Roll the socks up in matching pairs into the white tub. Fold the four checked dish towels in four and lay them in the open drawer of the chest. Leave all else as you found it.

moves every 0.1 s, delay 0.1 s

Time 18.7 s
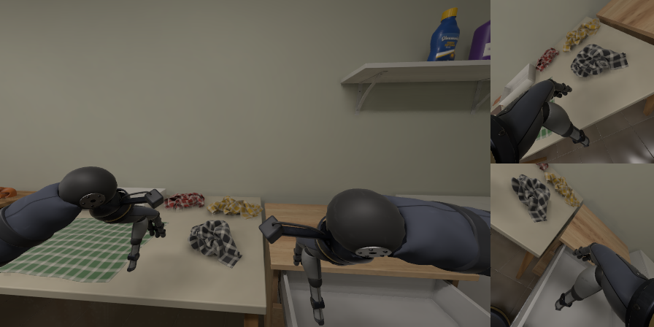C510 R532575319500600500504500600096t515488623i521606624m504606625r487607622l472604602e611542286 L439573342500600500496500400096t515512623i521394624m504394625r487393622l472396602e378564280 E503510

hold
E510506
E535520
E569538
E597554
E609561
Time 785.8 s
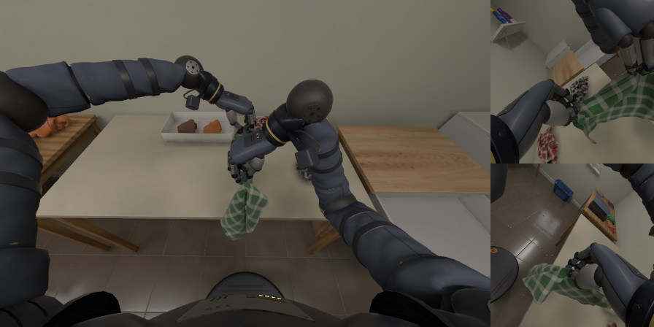C550 R502586308500600500400500499000t518550621i524559626m504553624r487551622l473552609e565604298 L501586352518598500402518499000t522452621i523440627m505454621r487451622l472448610e408534305 E500550

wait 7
Rt501520488i496481492m501495497r500503501l499503501
Rt499498499i497496497m500506500r500512501l499508501
Rt498477503i498509499m500514500r500516500l498517500
Rt498472504i499512499m500515501r500518499l499517500
Rt499472504i499514500m500515501l501512499
Rt499487501i500507500m500507501l501507499
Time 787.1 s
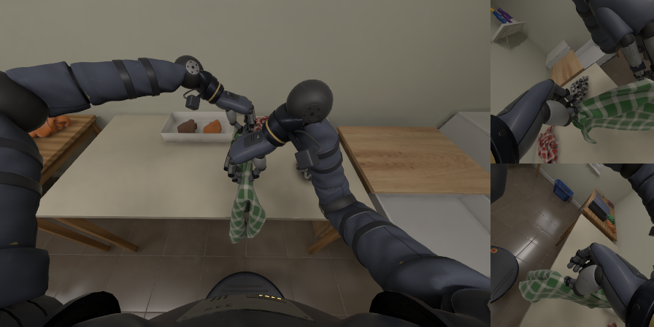C550 R502586308500600500400500499030t515525624i521570625m504569625r487570621l471571610e565604298 L501586352518598501402518499000t522452621i523440627m505454621r487451622l472448610e408534305 E500550

Rt500497500
Rl500502500
hold
hold
hold
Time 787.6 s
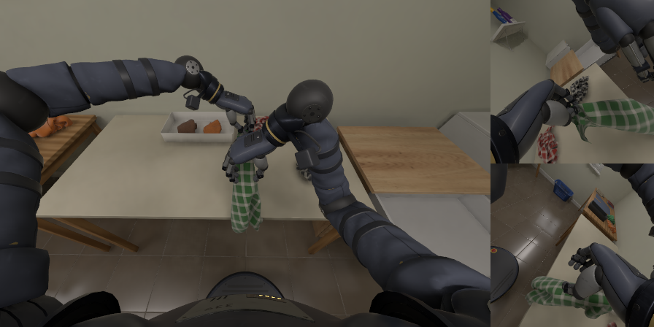C550 R502586308500600500400500499036t515522624i521572625m504572625r487572621l472575609e565604298 L501586352518598500402518499000t522452621i523440627m505454621r487451622l472448610e408534305 E500550

hold
hold
hold
hold
hold
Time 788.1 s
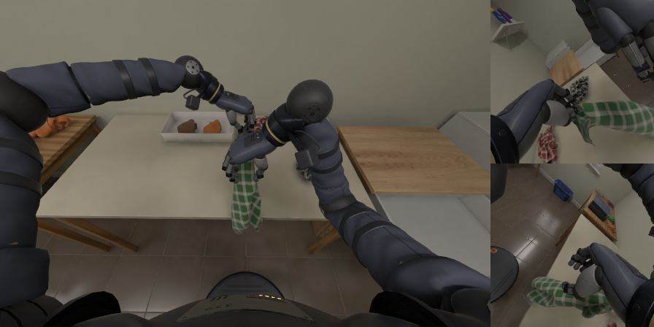C550 R502586308500600500400500499036t515522624i521572625m504572625r487572621l472574609e565604298 L501586352518598500402518499000t522452621i523440627m505454621r487451622l472448610e408534305 E500550

hold
hold
hold
hold
hold
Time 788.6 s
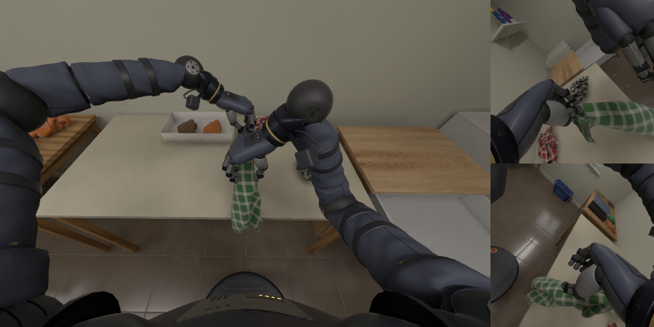C550 R502586308500600500400500499036t515522624i521572625m504572625r487572621l472574609e565604298 L501586352518598500402518499000t522452621i523440627m505454621r487451622l472448610e408534305 E500550

hold
hold
hold
hold
hold
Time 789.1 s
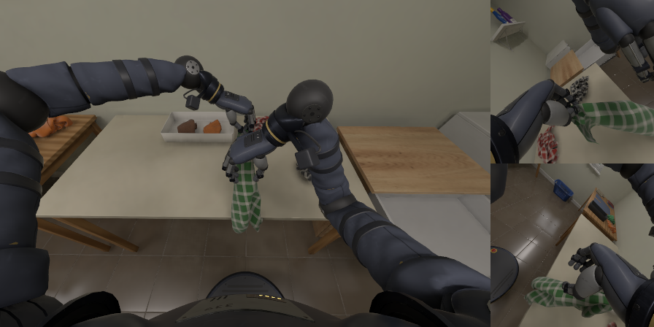C550 R502586308500600500400500499036t515522624i521572625m504572625r487572621l472574609e565604298 L501586352518598500402518499000t522452621i523440627m505454621r487451622l472448610e408534305 E500550

hold
hold
hold
hold
hold
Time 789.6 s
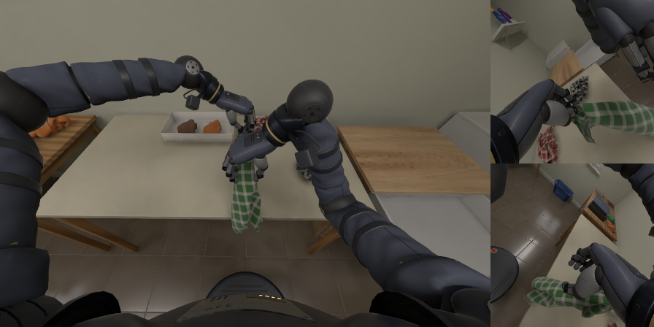C550 R502586308500600500400500499036t515522624i521572625m504572625r487572621l472574609e565604298 L501586352518598500402518499000t522452621i523440627m505454621r487451622l472448610e408534305 E500550

L499499500
L496494505500500499500
L492489511500499497500
L490487514500498497500
L490486514500498497500
L490484513500498496500
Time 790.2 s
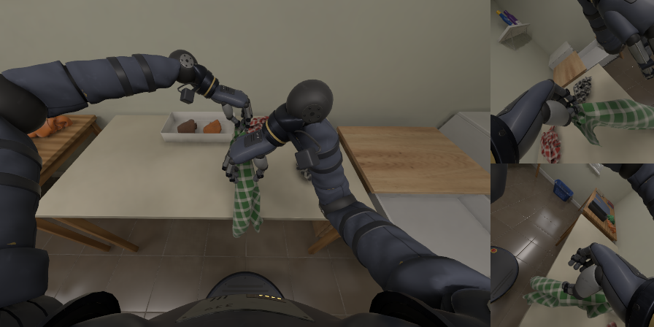C550 R502586308500600500400500499036t515522624i521572625m504572625r487572621l472574609e565604298 L498581357521598501402521497000t522452621i523440627m505454621r487451622l472448610e407534304 E500550

L490482513500497495500
L489479512501494493500
L488477512502491491500
L487473511502490490500
L486471510503489489500
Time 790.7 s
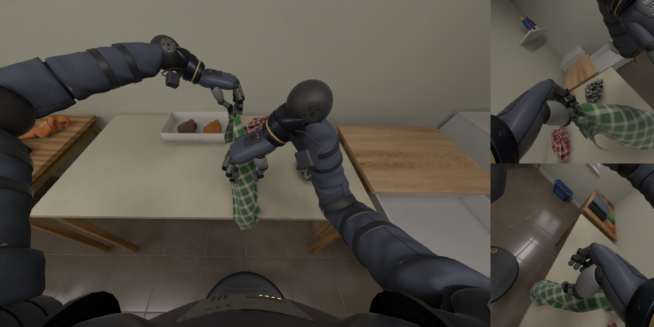C550 R502586308500600500400500499036t515522624i521572625m504572625r487572621l472574609e565604298 L493571363531595505406532489000t522452621i523440627m505454621r487451622l472448610e403535302 E500550

L487469509503488488500
L489468509503487487500
L490469508503487487500
L492470507504487487500
L494472506505488488500
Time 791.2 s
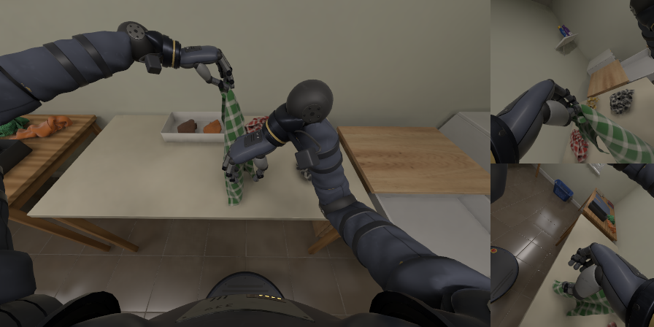C550 R502586308500600500400500499036t515522624i521572625m504572625r487572621l472574609e565604298 L486553370551584521422555469000t522452621i523440627m505454621r487451622l472448610e392534293 E500550

L495475506506489490500
L496478505506489491500
L497480504506489491500
L497481503505490491500
L498483502505491492500
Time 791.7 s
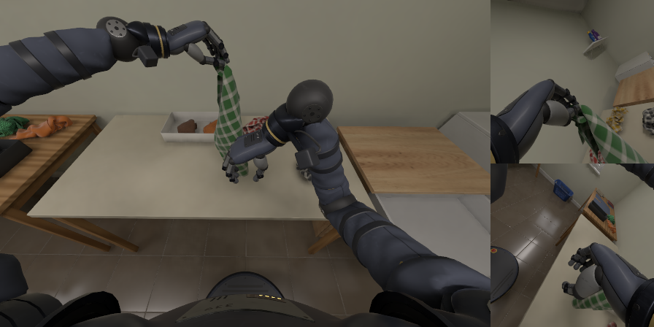C550 R502586308500600500400500499036t515522624i521572625m504572625r487572621l472574609e565604298 L484541373558571539439570462000t521452621i523440627m505454621r487451622l472448610e388533289 E500550

L499486502505492493500
L499488502504493494500
L500488502504493494500
L500489501503494495500
L501494500502497497500
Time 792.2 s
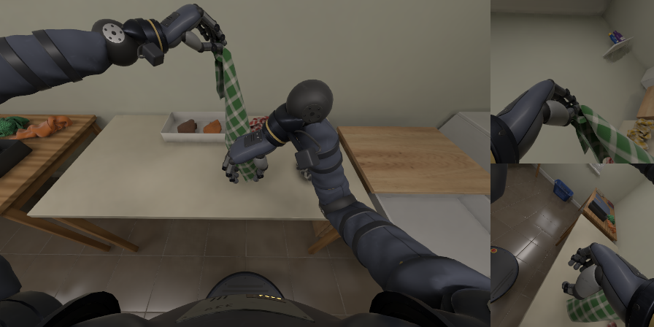C550 R502586308500600500400500499036t515522624i521572625m504572625r487572621l472574609e565604298 L484533375560560553455580461000t521452621i523440627m505454621r487451622l472448610e386528285 E500550

L501498500501499499500
hold
hold
hold
hold
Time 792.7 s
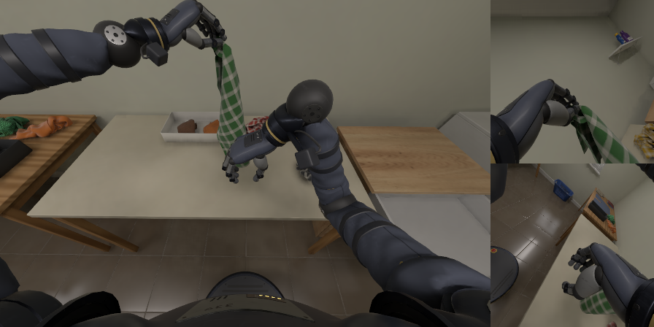C550 R502586308500600500400500499036t515522624i521572625m504572625r487572621l472574609e565604298 L484531375560557556458582461000t521452621i523440627m505454621r487451622l472448610e387526285 E500550

hold
R499500500502498499500
R497500500506496498500
R496500500509494496500
R495501501512492494500
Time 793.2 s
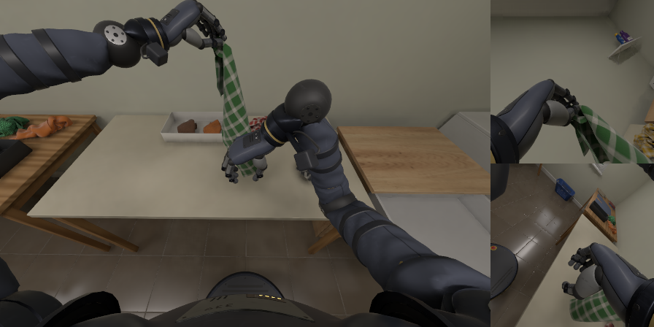C550 R501586308501600504400501496036t515522624i521572625m504572625r487572621l472574609e565604298 L484531375560557556458582461000t521452621i523440627m505454621r487451622l472448610e387527285 E500550

R494502501515489493500e503485510
R494502502518487491500e505482512
R494502503520484489500e503479513
R494502504522482487500e502477514
R495502505524480485500e503474514
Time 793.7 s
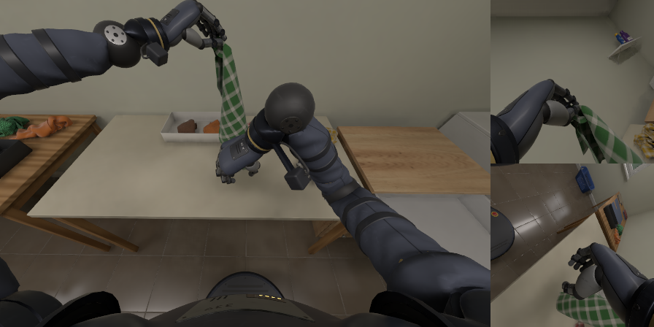C550 R499587310512593535405521478036t515522624i521572625m504572625r487572621l472574609e566595304 L484531375560557556458582461000t521452621i523440627m505454621r487451622l472448610e387527285 E500550

R496503506526478483500e503472513
R497503508526477481500e505469513
R499502509527476479500e506466513 L500500499
R501502511527474476500e505465511
R503502512526474473500e506464510
